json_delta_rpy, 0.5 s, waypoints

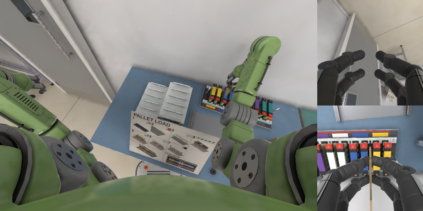R 540 -423 228, -1 0 -100, 36 93 -1, 0, tips 18 -5 146, 18 8 146, -18 7 146, -18 -6 146. L 400 520 382, 38 32 -87, -65 76 0, 17, tips 18 16 146, 18 -17 147, -18 -17 146, -18 16 146. Base. Head 0 62. Camera 99 0 820, 47 0 -88, 0 -100 0

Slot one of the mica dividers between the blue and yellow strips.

{"right": {"position": {"x": 0.8, "y": 0.2, "z": -95.8}, "rotation": {"roll": -0.1, "pitch": -0.8, "yaw": -0.1}, "thumb": {"thumb_x": 0.0, "thumb_y": 27.9, "thumb_z": -18.0}, "index": {"index_x": 0.0, "index_y": -38.7, "index_z": -28.5}, "middle": {"middle_x": 0.0, "middle_y": -39.2, "middle_z": -29.3}, "ring": {"ring_x": 0.0, "ring_y": 37.7, "ring_z": -28.7}}, "left": {"position": {"x": -1.3, "y": -0.4, "z": 0.6}, "rotation": {"roll": -0.1, "pitch": 0.0, "yaw": 0.0}, "thumb": {"thumb_x": 0.0, "thumb_y": -0.5, "thumb_z": 0.1}, "index": {"index_x": 0.0, "index_y": 0.0, "index_z": -0.1}, "middle": {"middle_x": 0.0, "middle_y": -0.1, "middle_z": 0.0}, "ring": {"ring_x": 0.0, "ring_y": 0.1, "ring_z": 0.0}}, "base": {"forward": -0.1, "left": -0.1, "turn_left": 0.0}, "head": {"pan": 0.1, "tilt": -0.1}}
